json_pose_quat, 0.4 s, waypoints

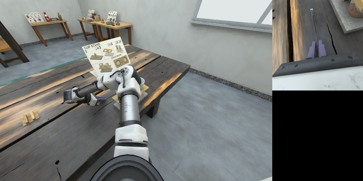R 779 115 15, 39 -63 -67, -85 -52 0, 9. Base. Camera 249 -18 564, 71 -15 -68, -21 -98 0
{"arm": {"position": [0.779, 0.115, 0.015], "rotation": [0.199, 0.796, -0.447, 0.356], "gripper": 0.009}, "base": [0.000, 0.000, 0.000]}

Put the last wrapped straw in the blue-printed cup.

{"arm": {"position": [0.780, 0.113, 0.029], "rotation": [0.196, 0.799, -0.447, 0.351], "gripper": 0.000}}
